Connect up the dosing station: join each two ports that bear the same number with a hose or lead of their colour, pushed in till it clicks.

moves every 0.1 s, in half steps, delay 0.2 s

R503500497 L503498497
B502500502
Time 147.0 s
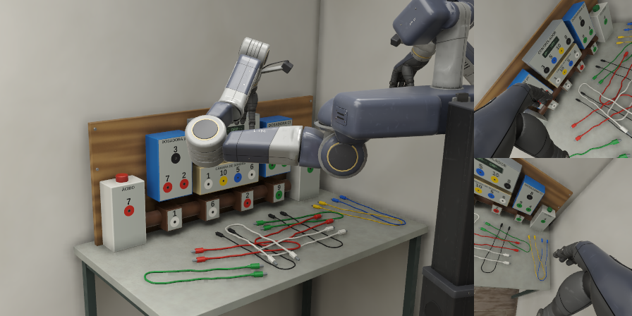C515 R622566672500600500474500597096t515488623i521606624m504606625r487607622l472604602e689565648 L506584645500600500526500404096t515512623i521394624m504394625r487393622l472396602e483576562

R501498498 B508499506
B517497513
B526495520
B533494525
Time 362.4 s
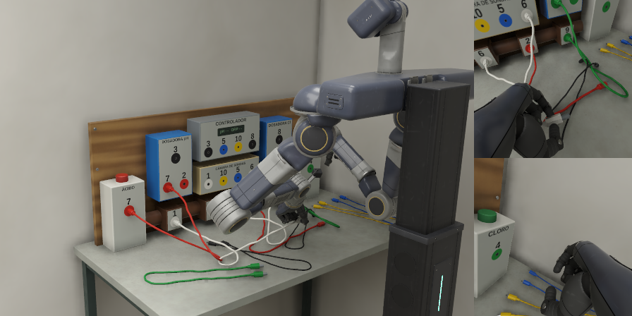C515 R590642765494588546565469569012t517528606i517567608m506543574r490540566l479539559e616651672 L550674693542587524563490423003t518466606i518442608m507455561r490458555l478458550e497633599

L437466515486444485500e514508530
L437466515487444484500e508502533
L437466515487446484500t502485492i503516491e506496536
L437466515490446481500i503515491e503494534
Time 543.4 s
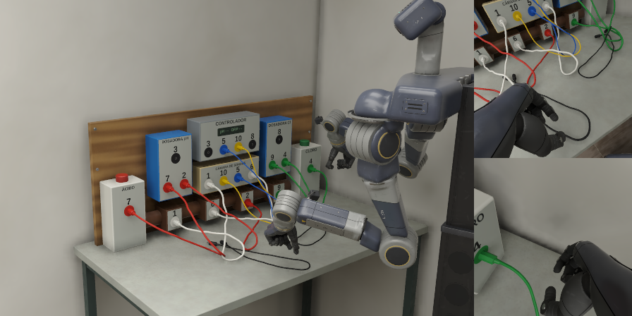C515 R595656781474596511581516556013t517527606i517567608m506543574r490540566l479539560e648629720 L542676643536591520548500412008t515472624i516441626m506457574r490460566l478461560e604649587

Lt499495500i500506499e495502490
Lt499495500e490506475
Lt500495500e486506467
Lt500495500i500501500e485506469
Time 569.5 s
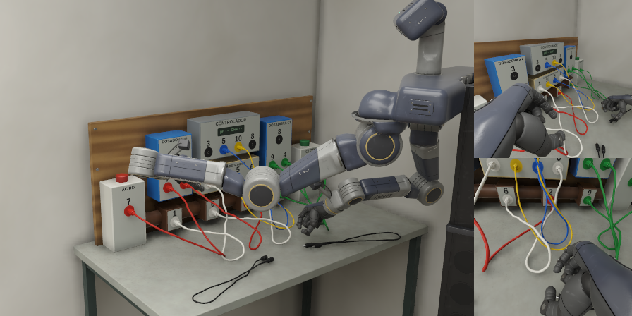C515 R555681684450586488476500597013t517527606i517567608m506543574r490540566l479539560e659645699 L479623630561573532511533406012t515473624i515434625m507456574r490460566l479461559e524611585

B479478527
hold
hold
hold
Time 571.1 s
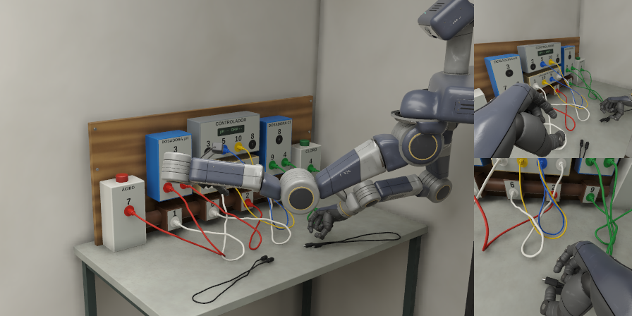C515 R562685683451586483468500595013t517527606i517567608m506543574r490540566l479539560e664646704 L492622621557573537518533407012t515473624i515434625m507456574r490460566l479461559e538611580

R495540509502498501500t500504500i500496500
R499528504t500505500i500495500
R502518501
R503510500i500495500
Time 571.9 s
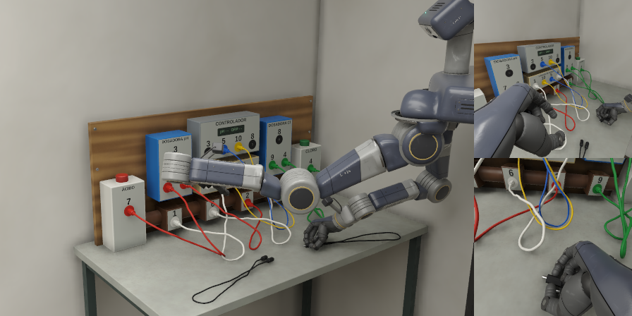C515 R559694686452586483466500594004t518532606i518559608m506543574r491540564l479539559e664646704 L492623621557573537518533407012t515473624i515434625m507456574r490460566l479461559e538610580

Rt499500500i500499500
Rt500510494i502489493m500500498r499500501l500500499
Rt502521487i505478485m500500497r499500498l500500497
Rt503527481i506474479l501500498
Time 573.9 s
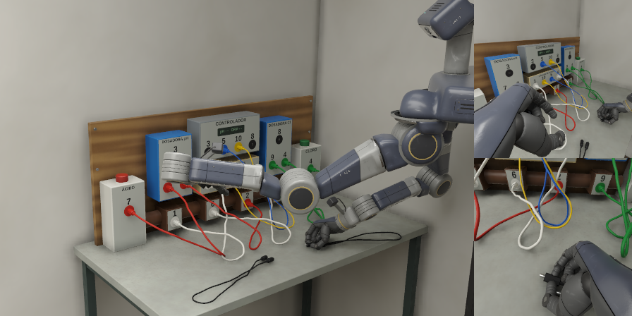C515 R561695686449583479462500593000t519535606i519556608m507544570r490541562l479540556e666643709 L492623621557573537518533407012t515473624i515434625m507456574r490460566l479461559e538610580

Rm500500497l500500498
R503494500t501519488i504481487m500500497r500501497l500501498
R503486500t501514492i503485491m500500497r500501497l500501498
R502468501t501513492i503486491m500500497l500501498
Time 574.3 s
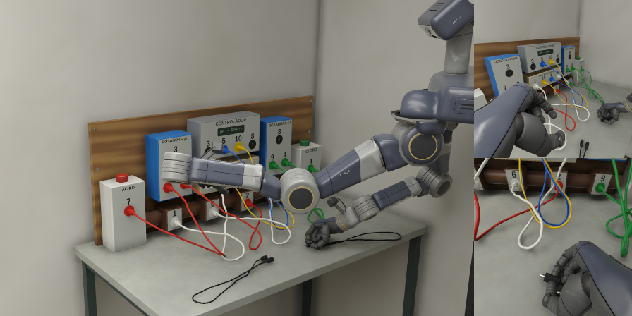C515 R561695686449583479462500593000t518535606i519556608m507544566r490541559l479540554e666643709 L492623621557573537518533407012t515473624i515434625m507456574r490460566l479461559e538610580

R502448501m500501498r500501498l500501498
R501430508498504499500t501514492m500501498
R499420523495510496500
R498416543491518495500r500501499
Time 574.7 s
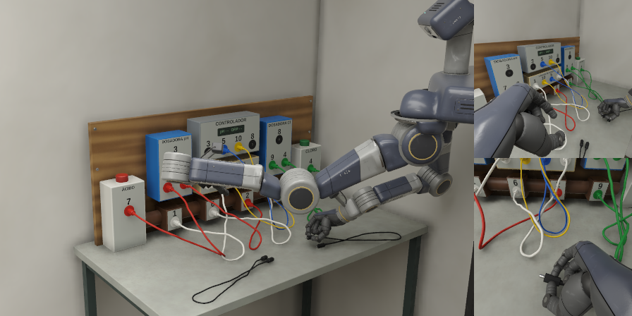C515 R561684687449583480463500593001t518534606i519556608m507544563r490542557l478542551e667642710 L492623621557573537518533407012t515473624i515434625m507456574r490460566l479461559e538610580

R496418563487526491500
R498424577483530489500e466526460
R499432581482532490500e450502510
R498432582481534492500t501515492i503485491e438472563
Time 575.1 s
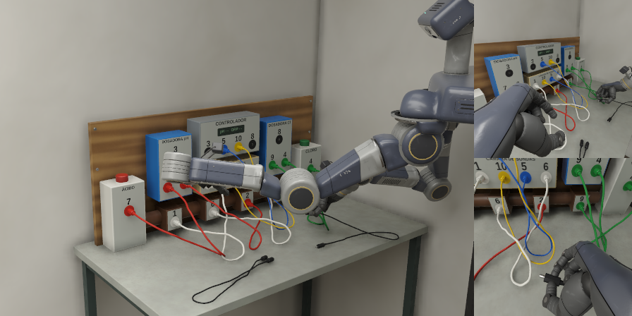C515 R560667700451585480481511597001t518534606i519556608m507545562r490543556l478542551e663646703 L492623621557573537518533407012t515473624i515434625m507456574r490460566l479461559e538610580

R496426591480536493500t502514492i503486491e433460572
R495424595480538493500t502517490i504484489e435458563
R496424594480540496500t502520488i504481487e439454556
R494426590479542500500t503523485i505479484e446452548
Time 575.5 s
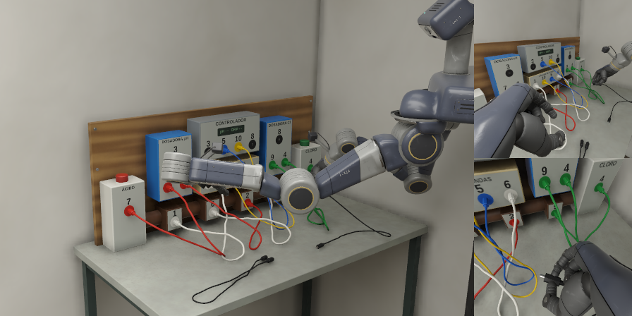C515 R559652719451585480508527596001t518534606i519556608m507545562r490543556l478542551e650639717 L492623622557573537518532407012t515473624i515434625m507456574r490460566l479461559e538611580

R493432589482546503500t503525483i506477482e452454541
R493440589483550504500t503527480i506475479e453456533
R493446586484552507500t504528479i507474478e455458528
R491450582487552510500e458458525
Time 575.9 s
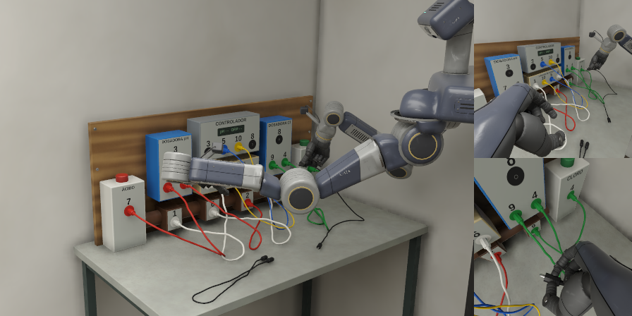C515 R557637739444582486538540583000t518535606i519556608m507545562r490543556l478542551e639629726 L492623621557573537518533407012t515473624i515434625m507456574r490460566l479461559e539611580

R488452579489550509500
R485462576492544509500
R478478568495532506500
R473492559496520505500
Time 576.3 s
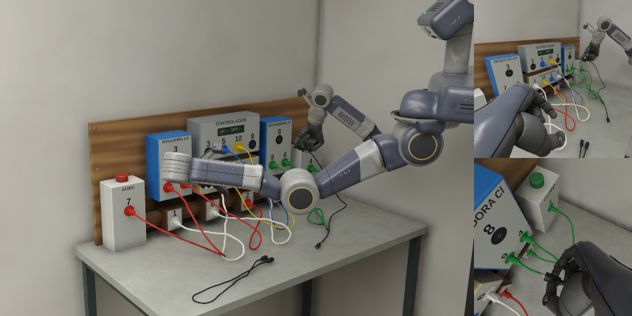C515 R554627757437577500562551560000t519536606i519557608m507545562r490543556l478542551e630620730 L492623621557573537518532407012t515473624i515434625m507456574r490460566l479461559e538611580

R470504551500510503500
R473510540
R481508526
R491504513t503526480
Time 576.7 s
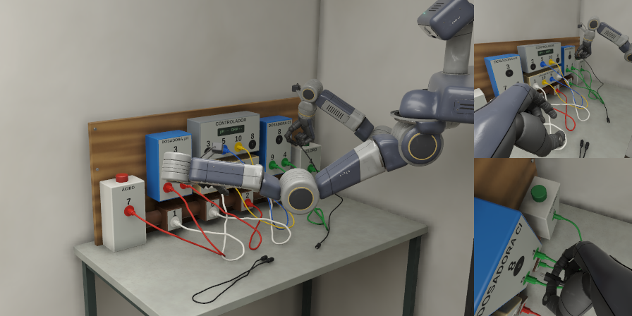C515 R547627769435576505567553553000t519536606i519557608m507545562r490543556l478542551e625615731 L492623621557573537518532407012t515473624i515434625m507456574r490460566l479461559e539611580

R498500506t502523484i506476482m500501499r499501499l500500499
Rt502519488i505479486m500501498r499501498l500501498
Rt501515491i504483490
Rt500513493i503486492
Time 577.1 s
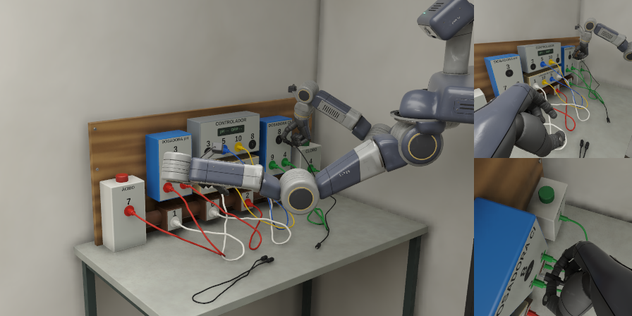C515 R545628771435576505566553553000t519535606i519556608m507545562r490543555l478542550e624614732 L492623621557573537518533407012t515473624i515434625m507456574r490460566l479461559e539611580

Ri503486491m500500501r500500501l500499501
hold
R503500497
hold
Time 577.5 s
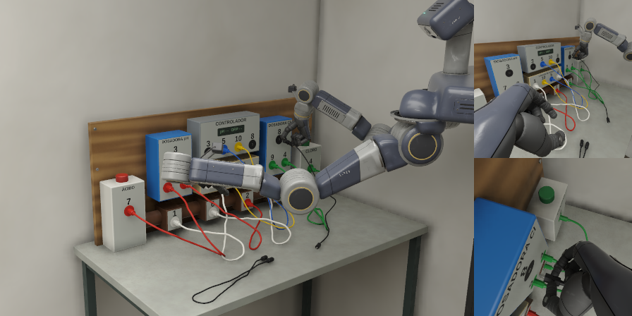C515 R545628771435576506566553553001t518535606i519556608m507546561r490543555l477542550e624614732 L492623621557573537518532407012t515473624i515434625m507456574r490460566l479461559e539611580

hold
R503498497
hold
R500498503497506500500
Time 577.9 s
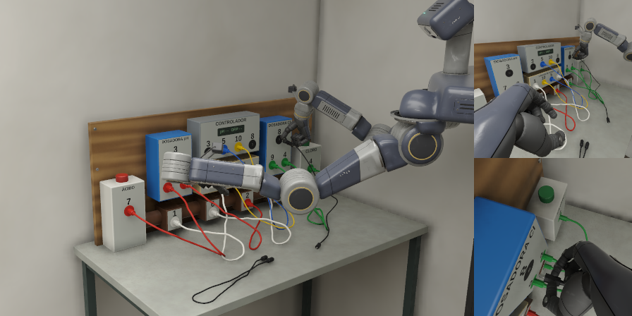C515 R545628770435576506566553553001t518535606i519556608m507546562r490543555l477542550e624614731 L492623621557573537518532407012t515473624i515434625m507456574r490460566l479461559e539611580

R494496510494514498500e479476503
R490496512495514496500e475470505
R492498509
R496498507
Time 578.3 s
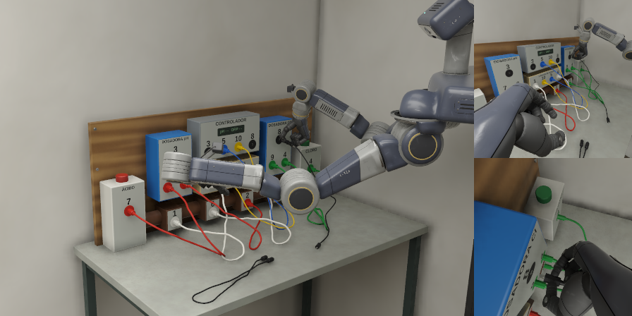C515 R544628772437577508571553547001t518535606i519556608m507546562r490543555l477542550e621611732 L492623621557573537518532407012t515473624i515434625m507456574r490460566l479461559e539611580

R498496506500500500500
R499498504
R497500503
R497498503
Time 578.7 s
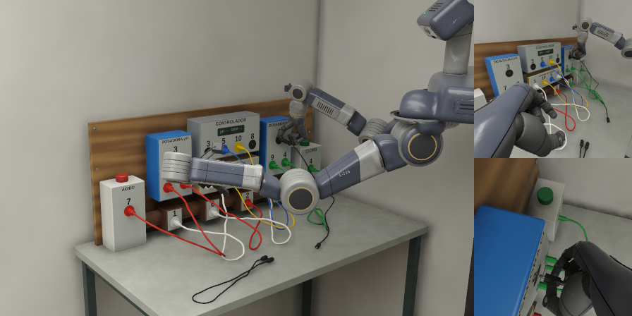C515 R543628774437578508571553546001t518535606i519556608m507546562r490543555l477542550e620609732 L492622621557573537518533407012t515473624i515434625m507456574r490460566l479461559e539611580

R498498506
R498498506
R496498505t503516491i503485490m500499501l501500500
R496498505t504518489i504482488
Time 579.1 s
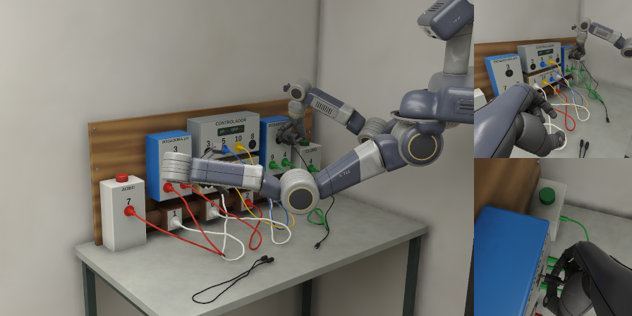C515 R542628775437578508572553546001t517535606i519556608m507546562r490543555l477542550e619608732 L492623621557573537518533407012t515473624i515434625m507456574r490460566l479461559e539611580

Rt504521487i505480486
Rt504524484i505477483
Rt504526482i506476481
Rt505528479i507474478
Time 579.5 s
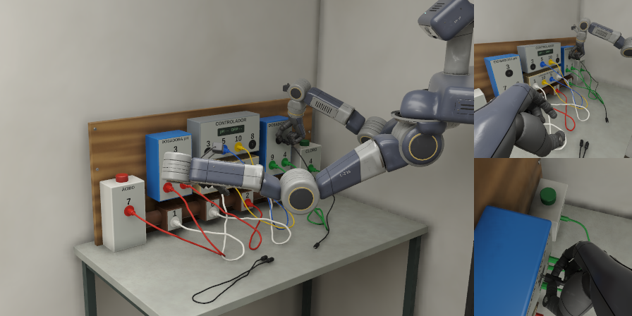C515 R542628775437578508572553546001t518535606i519556608m507545563r490543555l478542550e619608732 L492623621557573537518533407012t515473624i515434625m507456574r490460566l479461559e538611580

R499498504500502500500
R496498507
R492498512498504499500
R491498513498504499500
R490498515498504499500
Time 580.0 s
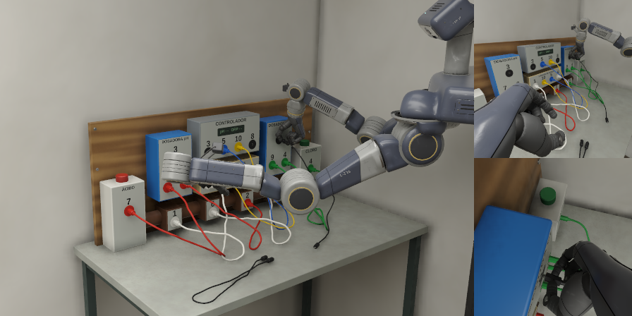C515 R541628775438578509572553545000t518536605i518557608m507545563r490543555l478542550e617607732 L492622621557573537518533407012t515473624i515434625m507456574r490460566l479461559e538611580

R487498518497504500500
R487498518
hold
R492498512502500501500t506526481
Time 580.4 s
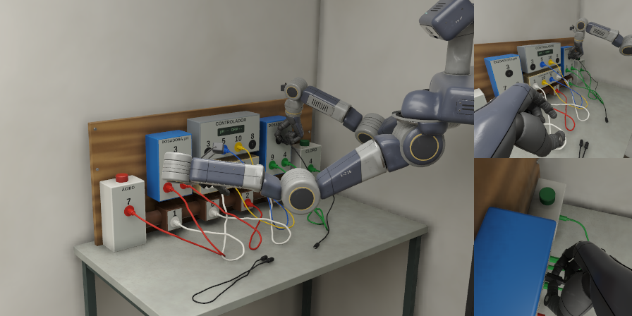C515 R540628776439579509574553541000t516537605i518558607m507545563r490543555l478542550e615604732 L492622621557573537518533407012t515473624i515434625m507456574r490460566l479461559e538610580

hold
hold
R495498509t503514492i503483491
R499500504t501500500i500499500
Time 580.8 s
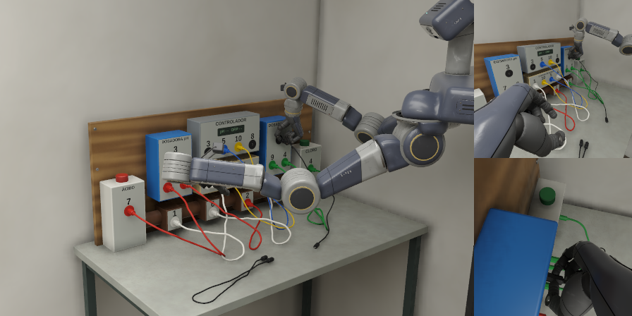C515 R540628776439579509574553541000t515537605i518558607m507545563r490543555l478542550e615604732 L492622621557573537518533407012t515473624i515434625m507456574r490460566l479461559e538610580

R502500501t501499500i500501500
R503500497t501497500i499502500
Rt501496501i500503500
Rt501492502i499506500m500499503r500499502l500499501
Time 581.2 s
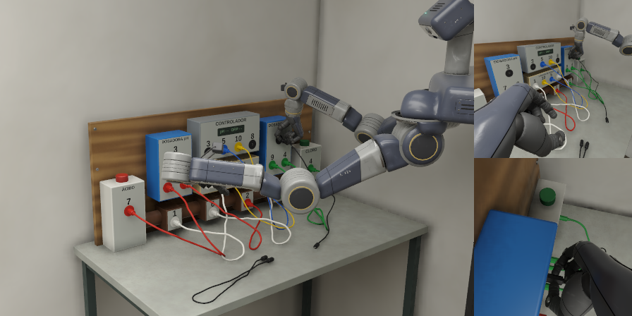C515 R540628777439578510574553541002t515536605i518560608m507545563r490543555l478542550e616605732 L492623622557573537518532407012t515473624i515434625m507456574r490460566l479461559e538611580

R505498497t501493501i499507499m500499506r501496504l501498505
R505496497t501496500i499504499m500500507r500499505l501499504
R508492494i500501500m500500506r500499503l501499506
R513484485m499500505r500500506
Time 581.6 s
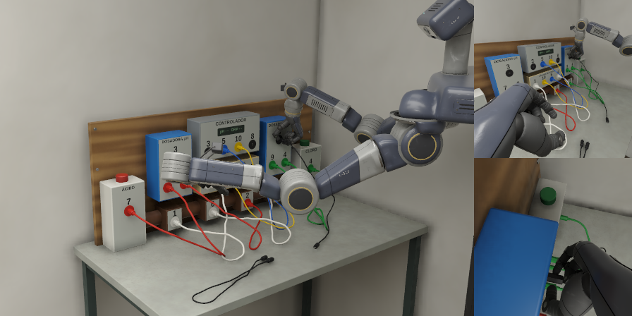C515 R540628776439579509574553542012t516528606i517566607m507544567r490541558l478540553e616606732 L492623621557573537518533407012t515473624i515434625m507456574r490460566l479461559e538611580

R523474473m499500504l500499504
R534466460r500499504
R542468451r500500502e520514504
R543474447l501500501e529510509
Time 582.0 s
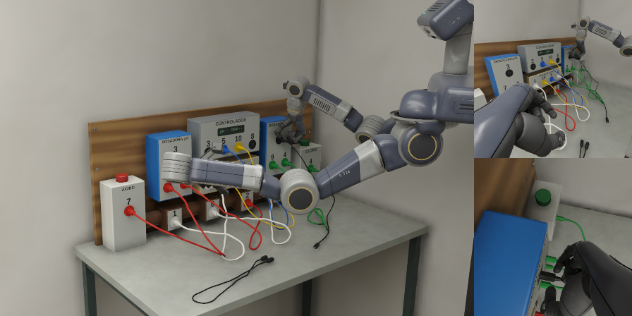C515 R544624772439579509574553542013t517527606i517567608m506544573r490540565l478539558e619608732 L492623621557573537518532407012t515473624i515434625m507456574r490460566l479461559e539611580

R540480450500500500500e545482531
R535486459e551464539
R528490471e538466530
R515496486e515480513
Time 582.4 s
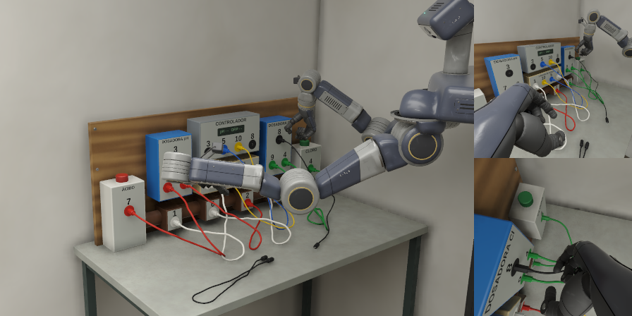C515 R552619761439578510574553542013t517527606i517567608m506544574r490540566l479539560e628606737 L492623621557573537518533407012t515473624i515434625m507456574r490460566l479461559e539611580

hold
hold
hold
R502498494498492499500 L510504485503498503500e507516482
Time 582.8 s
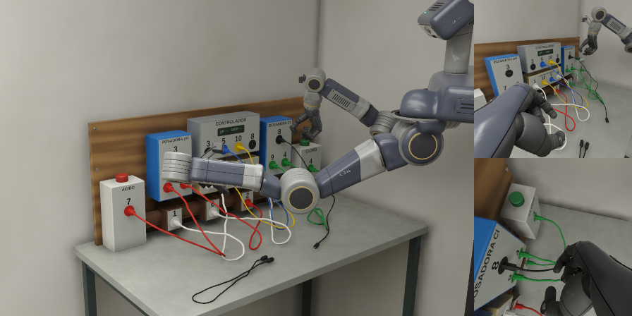C515 R555618759439579510574553542013t517527606i517567608m506544574r490540566l479539560e631604739 L492623621557573537518533407012t515473624i515434625m507456574r490460566l479461559e539610580

R503498490500484497500 L520510467506496505500e520538464
R506498481498470496500e512492508 L534522442509492511500e538562446
R505498475498456493500e525476516 L543530421514488515500e555574436
R506498471497448492500e533458523 L550534414517488514500e565570437
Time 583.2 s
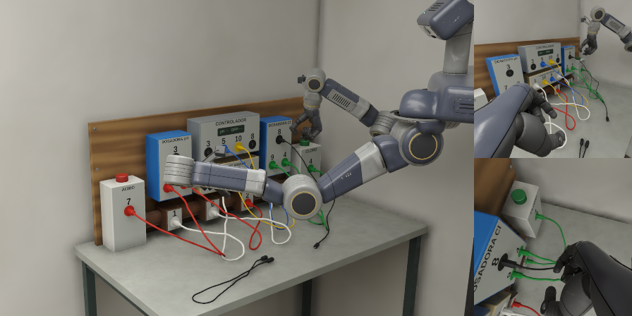C515 R555618757440580504571552548013t517527606i517567608m506544574r490540566l479539560e632603740 L494624617554574540519536409012t515473624i515434625m507456574r490460566l479461559e543619572

R505500467498442490500e537446524 L549534418515488513500e564556444
R505502467498440490500e533442520 L536526439511490509500e548538459
R503504469498442490500e519460511 L523516461508494506500e529520475
R502502467501442490500e509482505 L510508482
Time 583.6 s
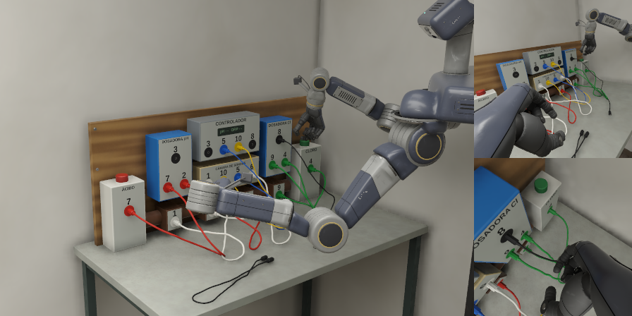C515 R556619750449583480550548572013t517527606i517567608m506544574r490540566l479539560e640592745 L503632600542574553523548415012t515473624i515434625m507456574r490460566l479461559e557632561

R500502466503440490500e499490502
R501502464503440490500e494492500
R501500464502442491500e493496499
R503500466504446493500e493496499 L504498498
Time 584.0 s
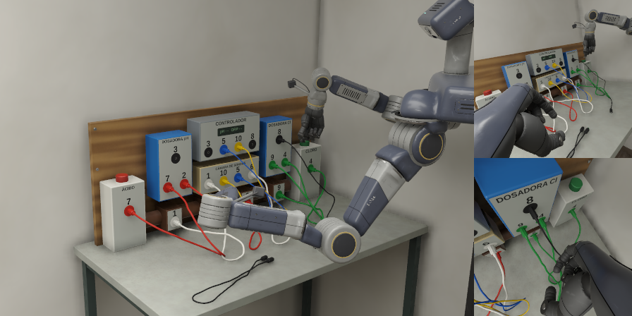C515 R556620742469587462518545588013t517527606i517567608m506544574r490540566l479539560e641589745 L505634597539574555524550417012t515473624i515434625m507456574r490460566l479461559e559633559

R503502469504452493500e490492499
R502502476502466494500
R502498486503478497500
R502498494
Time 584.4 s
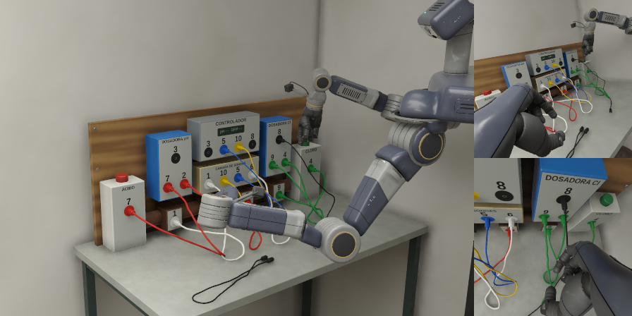C515 R557620735491589456486543589013t517527606i517567608m506544574r490540566l479539560e640588745 L505634596539574555524550417012t515473624i515434625m507456574r490460566l479461559e559633559

hold
R503500500500500500500
hold
hold
hold
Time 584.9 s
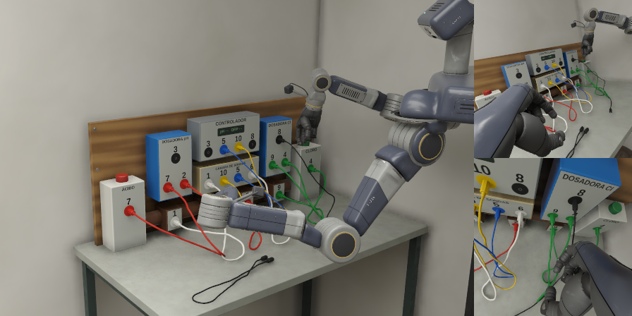C515 R557620734495590456480542589013t517527606i517567608m506544574r490540566l479539560e639588745 L505634596539574555524550417012t515473624i515434625m507456574r490460566l479461559e559633559

L501498498
L500498497
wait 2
L503500500
hold
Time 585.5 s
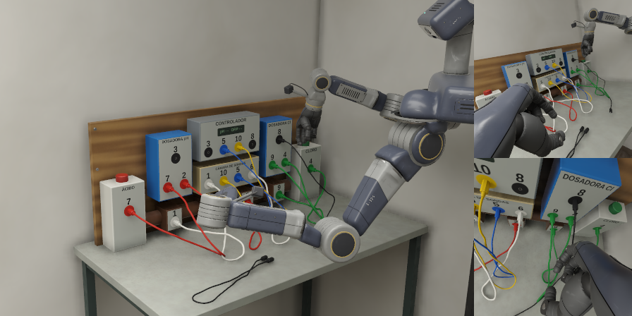C515 R557620734495590456480542589013t517527606i517567608m506544574r490540566l479539560e639588745 L505634596539574555524550417012t515473624i515434625m507456574r490460566l479461559e558633559

B501502498
B504509491
B508518482
B513528473
B518537465
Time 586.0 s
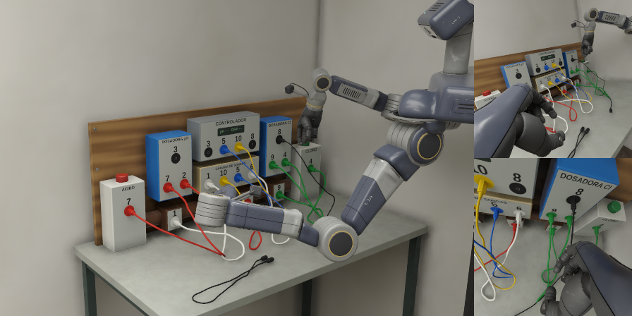C515 R558620734493590456483542589013t517527606i517567608m506544574r490540566l479539560e640588743 L502633598541574554521550416012t515473624i515434625m507456574r490460566l479461559e554633559

B522545457
B525550451
B528554447
B530557444
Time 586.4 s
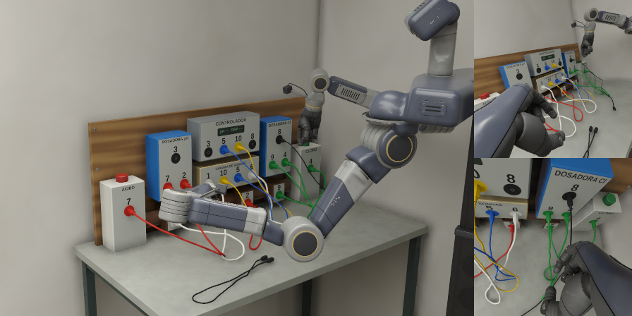C515 R556620731488590458494542591013t517527606i517567608m506544574r490540566l479539560e639588731 L483634604547574548511550414012t515473624i515434625m507456574r490460566l479461559e530633559

B530559442
B530559441
B530557443
B528554447
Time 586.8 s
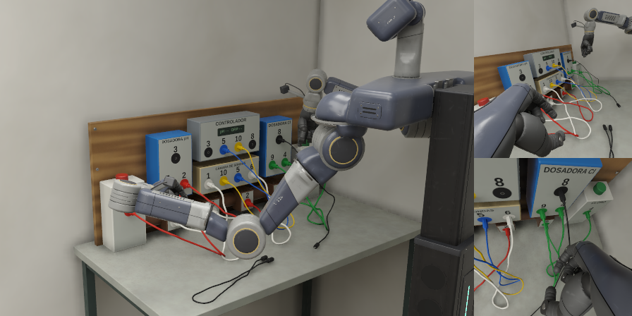C515 R554620729481590460510542590013t517527606i517567608m506544574r490540566l479539560e635588714 L460634617555574539495550413012t515473624i515434625m507456574r490460566l479461559e499633564

B525550451
B522544457
B518536464
B514528472
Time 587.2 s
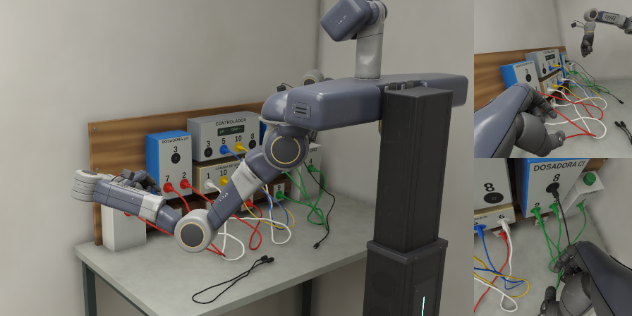C515 R551620728475590464524542588013t517527606i517567608m506544574r490540566l479539560e630588701 L441634631561573531482550415012t515473624i515434625m507456574r490460566l479461559e472633573

B509519481
B504510490
hold
hold
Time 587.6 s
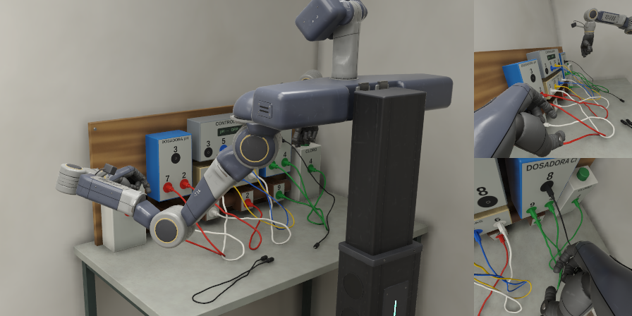C515 R551620728473590465529542586013t517527606i517567608m506544574r490540566l479539560e628588695 L434634637562573527477550416012t515473624i515434625m507456574r490460566l479461559e462633578

hold
hold
hold
hold
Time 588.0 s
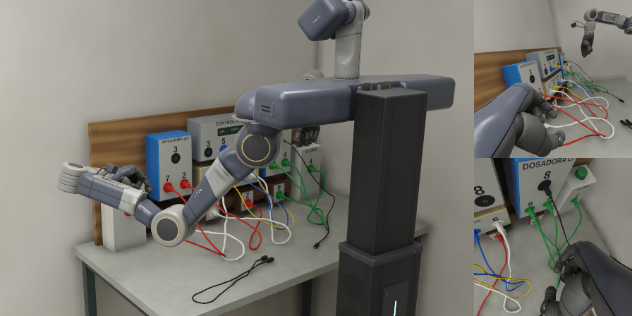C515 R552620728473590465529542586013t517527606i517567608m506544574r490540566l479539560e628588695 L436633637562574527477550416012t515473624i515434625m507456574r490460566l479461559e462633578

hold
hold
hold
R503500497
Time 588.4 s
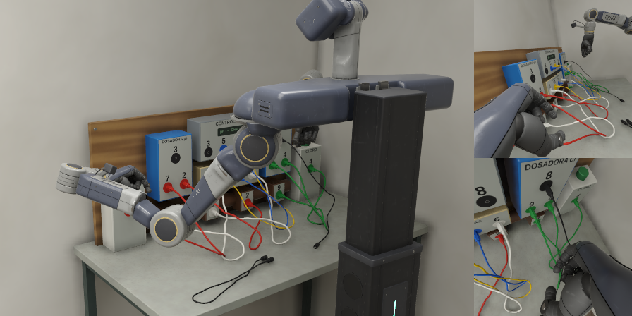C515 R551620728473590465529542586013t517527606i517567608m506544574r490540566l479539560e627588695 L435634637562574527477550416012t515473624i515434625m507456574r490460566l479461559e462633578

R505510491502494501500
R509522484506486502500
R515540470512476505500
R522556459513466509500
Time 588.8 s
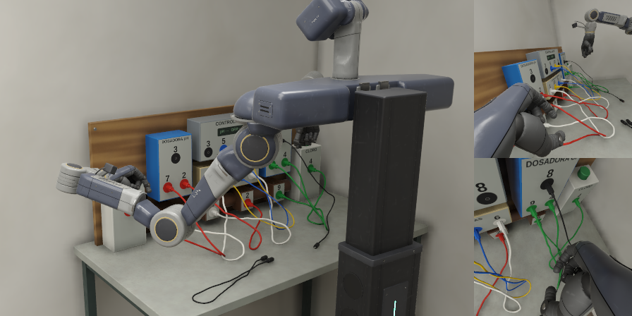C515 R552623726474590466524541588013t517527606i517567608m506544574r490540566l479539560e630590694 L435634637562574527477550416012t515473624i515434625m507456574r490460566l479461559e462633578

R527568450514458512500e567562447
R531576445515452513500e570566431
R530578444514450515500e566572417
R530578444513450516500e561570404
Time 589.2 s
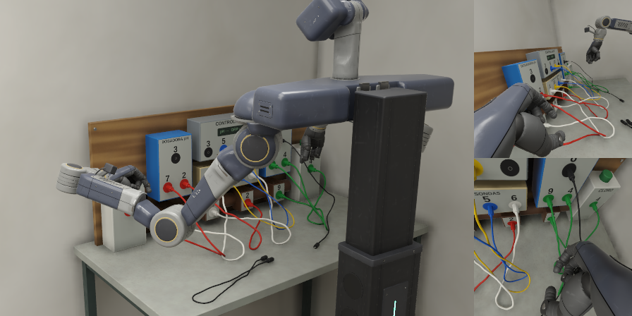C515 R557637716477592468493531595013t517527606i517567608m506544574r490540566l479539560e644603683 L435634637562574527477550416012t515473624i515434625m507456574r490460566l479461559e462633578

R530578444511450518500e554564396
R530578444510450519500e544556393
R528578445507448522500e533544397
R530578447505448522500e523532409
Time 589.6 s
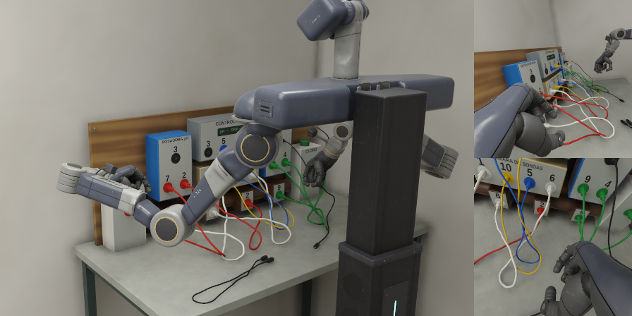C515 R563655704477592467455520587013t517527606i517567608m506544574r490540566l479539560e655617660 L435634637562574527477550416012t515473624i515434625m507456574r490460566l479461559e462633578

R531580448505448522500
R529578448503448521500
R527570452500452518500
R524560460500458516500
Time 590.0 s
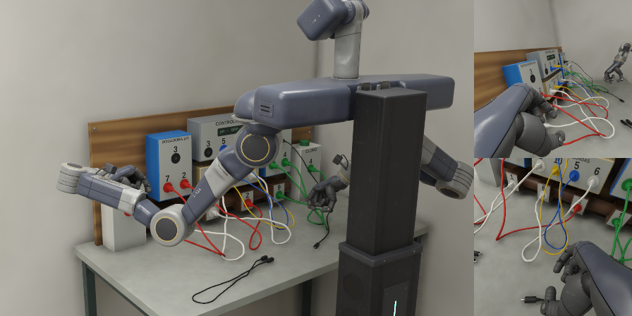C515 R569672692475588460423507564013t517527606i517567608m506544574r490540566l479539560e658624643 L435634637562574527477550416012t515473624i515434625m507456574r490460566l479461559e462633578

R518544470498468511500
R510526482499480507500
R505510491
hold
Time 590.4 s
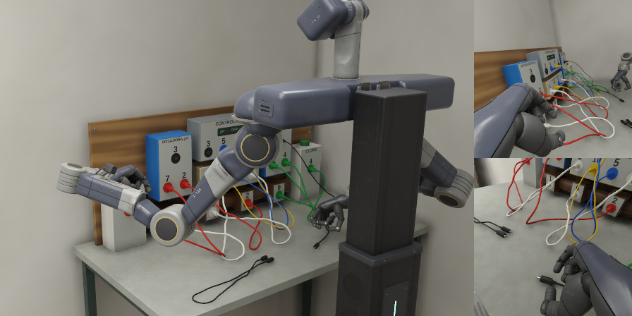C515 R573682686477586454410500544013t517527606i517567608m506544574r490540566l479539560e656628640 L435634637562574527477550416012t515473624i515434625m507456574r490460566l479461559e462633578

R501500498500498500500
R501500498
hold
R501500498
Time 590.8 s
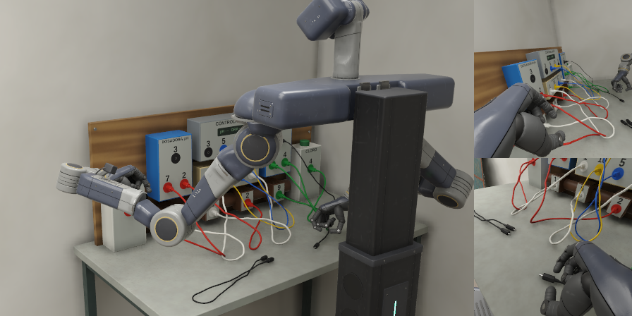C515 R573682685478586453409499542013t517527606i517567608m506544574r490540566l479539560e656628640 L435634637562574527477550416012t515473624i515434625m507456574r490460566l479461559e462633578

R496508499
R487518500500502500500
R479530500
R473540501
R480542502501502498500
